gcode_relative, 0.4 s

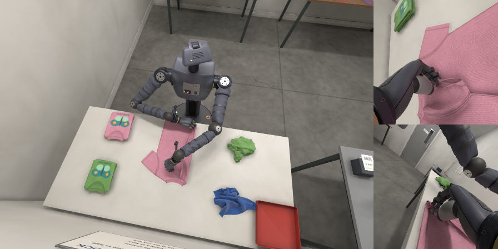R 301 50 24, 0 49 -87, 0 87 49, 1, tips 16 40 123, 21 56 125, 4 56 125, -12 51 122, -28 53 109. L 648 -41 24, 6 27 -96, -30 92 24, 0, tips 15 -51 119, 24 -57 126, 4 -56 125, -12 -50 122, -28 -52 109. Base. Camera 881 98 1298, -41 -7 -91, -18 98 1

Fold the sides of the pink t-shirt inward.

T1 G91 G1 X-0.3 Y-3.7 Z1.2 A-3.2 B0.2 C0.0 S17.5
T1 M100 (thumb) -0.7 -18.0 3.4
T1 M100 (index) 0.7 14.9 1.9
T1 M100 (middle) -0.5 10.9 0.8
T1 M100 (ring) -0.5 11.3 -1.1
T1 M100 (little) -1.1 12.4 -0.1
T2 G91 G1 X0.5 Y-4.5 Z0.4 A0.0 B0.0 C0.0 S15.4
T2 M100 (thumb) -4.8 49.2 21.9
T2 M100 (index) 1.8 -30.6 10.9
T2 M100 (middle) -0.6 -19.3 6.0
T2 M100 (ring) -0.7 -12.3 -0.1
T2 M100 (little) 0.0 -10.4 -0.1
